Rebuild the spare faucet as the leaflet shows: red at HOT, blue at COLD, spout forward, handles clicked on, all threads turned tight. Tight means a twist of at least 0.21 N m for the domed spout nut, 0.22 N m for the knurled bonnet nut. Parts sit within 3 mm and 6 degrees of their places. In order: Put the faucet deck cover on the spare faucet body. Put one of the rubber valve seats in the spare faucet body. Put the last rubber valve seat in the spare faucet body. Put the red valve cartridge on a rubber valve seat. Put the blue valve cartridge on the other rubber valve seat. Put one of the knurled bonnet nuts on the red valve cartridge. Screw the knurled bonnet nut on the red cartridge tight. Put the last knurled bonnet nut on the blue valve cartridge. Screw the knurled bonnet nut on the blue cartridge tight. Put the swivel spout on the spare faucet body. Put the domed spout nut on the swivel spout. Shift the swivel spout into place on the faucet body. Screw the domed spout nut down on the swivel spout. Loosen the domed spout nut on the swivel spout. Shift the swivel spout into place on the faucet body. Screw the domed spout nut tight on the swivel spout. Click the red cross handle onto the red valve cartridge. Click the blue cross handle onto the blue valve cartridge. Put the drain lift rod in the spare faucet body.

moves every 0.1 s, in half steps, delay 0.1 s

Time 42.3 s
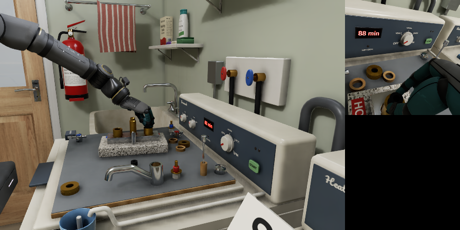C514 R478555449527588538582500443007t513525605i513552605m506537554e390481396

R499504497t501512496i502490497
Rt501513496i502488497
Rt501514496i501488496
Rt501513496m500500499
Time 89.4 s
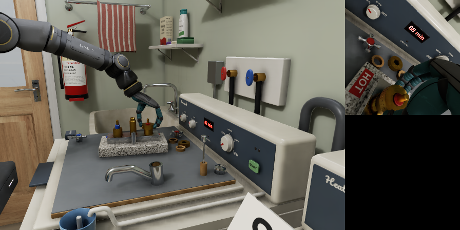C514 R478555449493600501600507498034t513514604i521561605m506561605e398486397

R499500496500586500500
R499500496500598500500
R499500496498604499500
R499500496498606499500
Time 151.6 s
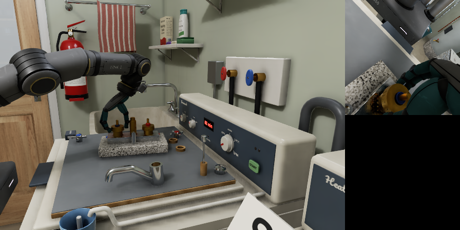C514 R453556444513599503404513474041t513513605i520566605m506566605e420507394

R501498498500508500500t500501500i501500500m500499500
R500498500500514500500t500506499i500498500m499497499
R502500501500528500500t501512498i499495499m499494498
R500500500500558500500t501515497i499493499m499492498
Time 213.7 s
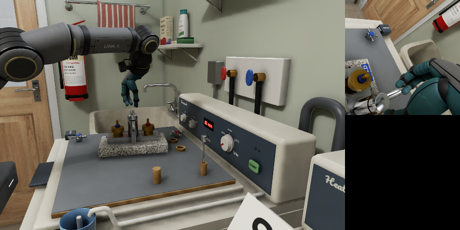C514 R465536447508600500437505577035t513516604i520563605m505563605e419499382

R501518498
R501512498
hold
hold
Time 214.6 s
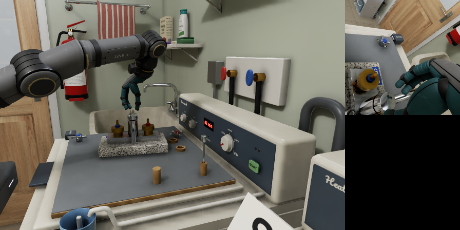C514 R465540447505600496426507567035t513516604i520563605m505563605e421508391

R501538498
R501526498
R500514500
hold
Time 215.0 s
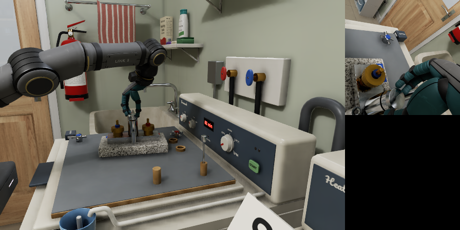C514 R466546447505600496426507567035t513516604i520563605m505563605e422507388

hold
hold
R501500498500502500500t500496500i500503500m500504500
R501498498500504500500t500494500i500505500m500506500
R501498498500512500500i500505500
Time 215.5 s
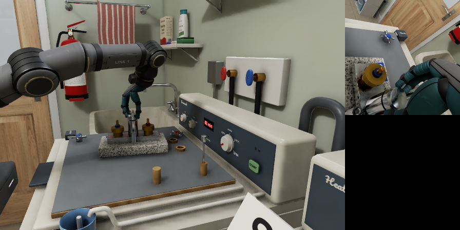C514 R465546447505600496426507567036t513515604i520564605m505564605e422507388

R501498498502526501500
R501498498503556503500
R501498498507588505500
R501498496509612503500
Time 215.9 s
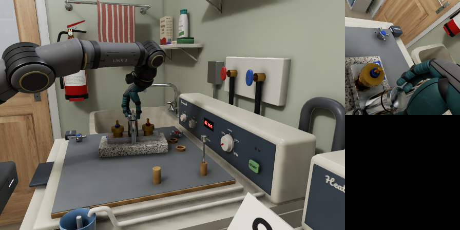C514 R466546447504600495436506576046t512510604i520568605m505569605e421503384

R499500496511624504500
R499500496508628501500
R499502496506624500500
R502510494504592499500
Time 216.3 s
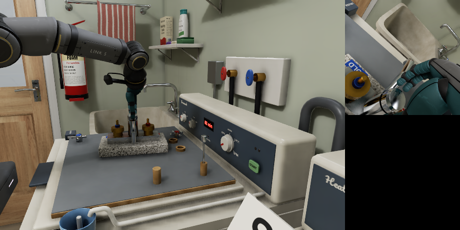C514 R465546447500600498492502600046t512510604i520569605m505569605e411488373

R502518494
R501526496
R501526498
R500520500
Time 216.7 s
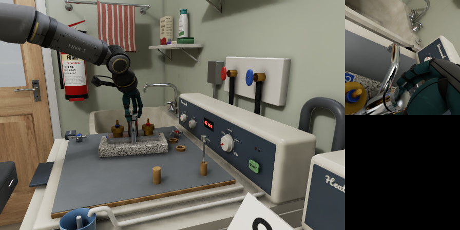C514 R466548447500600500531500595046t512510604i520569605m505569605e402481373

hold
hold
R501502498
hold
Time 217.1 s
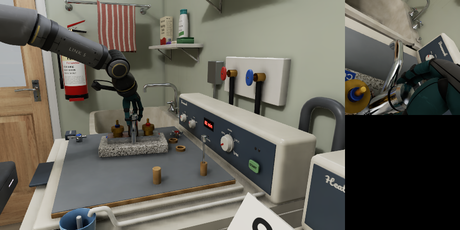C514 R466551447500600500532500595046t512510604i520569605m505569605e403481373

hold
Rt500504500i500497500m500498500
Rt500506500i500495500m500496500
Ri500495500m500496500
Rt500504500i500495500m500496500
Rt500504500i500495500m500496500
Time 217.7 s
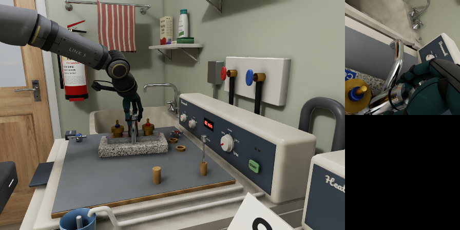C514 R466551447500600500532500595038t513515604i520564605m505565605e403482373

Ri500495500m500496500
Rt500503500i500495500m500496500
Rt500499500i500501500m500496500
Ri500501500m500496500
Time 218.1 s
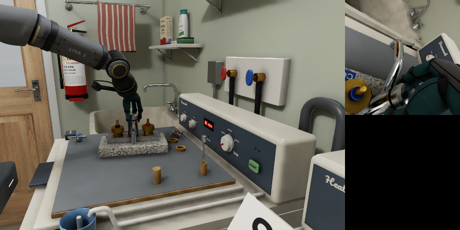C514 R466551447500600500532500595030t513517604i520560606m505560605e403482373

Rm500496500
Rt501505499i500496499m500499499
Rt501510499i500494499m500497499
R501498498500502500500t501508499m500498499
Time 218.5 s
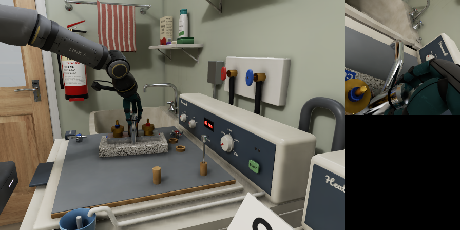C514 R466551447500600500532500595029t513517604i520560605m505559605e403482373

R501498498500510500500t500508499m500497499
R500498500500518500500t500509498i499494499m500496499
R500498500500516500500t501510498m500495499
Rt501511498i499493499m500494499
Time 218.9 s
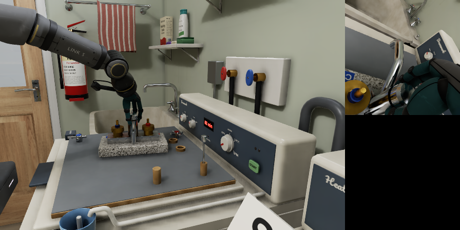C514 R466551447500600500537500593028t512519604i520559605m505559605e402481373

Ri499493499m500494498
R501500498500502500500t502512498
Rt502513497i499493498
hold
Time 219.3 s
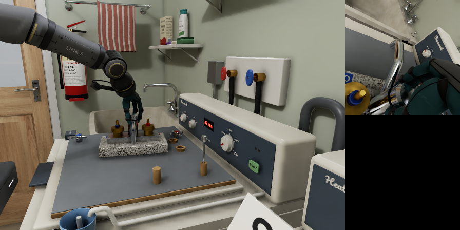C514 R466551447500600500540500592027t512519604i520559606m505558605e401480374

Rm500494498
Rt502513497i499492498
hold
R498500499t502514497
hold
hold
Rt502515496i499491498m500493498
Rt502516496
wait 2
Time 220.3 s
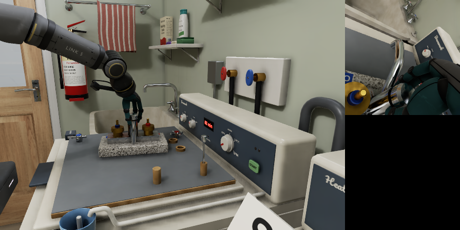C514 R465551447500600500540500592027t512519604i520559605m505558605e400480374

R501500498500496500500
R501500498500494500500
R501500498500494500500
hold
hold
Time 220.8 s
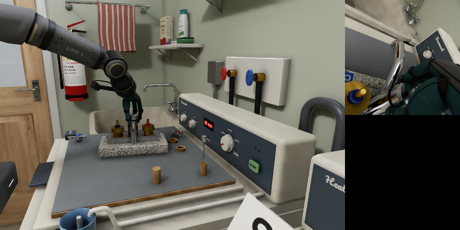C514 R466551447500600500538500593027t512519604i521559605m505558605e401481373

hold
Rt502512497i499493498m500495498
Rt501504499i500498499m500498499
Rt500499500i500501500m500501500
Rt500499500i500501500m500501500
R498498499t500498500i500502500m500502500
Rt500498500i500502500m500502500
Rt500494500i500506500m500507500
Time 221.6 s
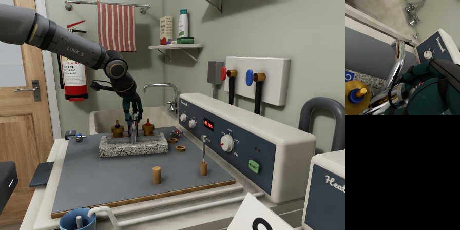C514 R465551447500600500537500593031t513517604i521561605m505560605e401481373

Rt500493500i500507500m500509500
Ri499506500m500507500
Ri499505500m500503500
Rt500499500
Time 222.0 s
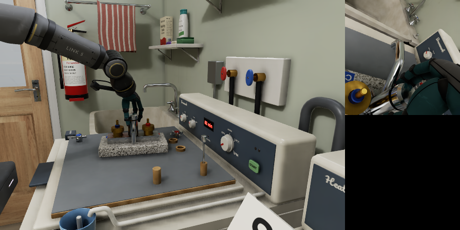C514 R465551447500600500537500593044t513511604i520566605m505568605e401480373

Ri500503500
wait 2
R500496500
R500490500i501500500
R501484498
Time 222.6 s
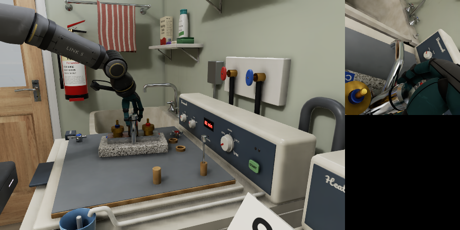C514 R465551447500600500537500593047t512510604i520570605m505569605e401480373

R501476498i500499500
R503472499
R503476499i500499500
Ri500499500
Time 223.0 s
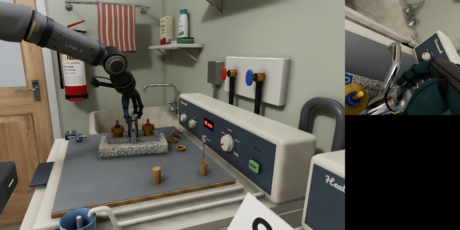C514 R465548447500600500537500593047t512510604i520570605m505569605e400480373

hold
hold
R500498500
hold
Rt500503500i500497500m500497500
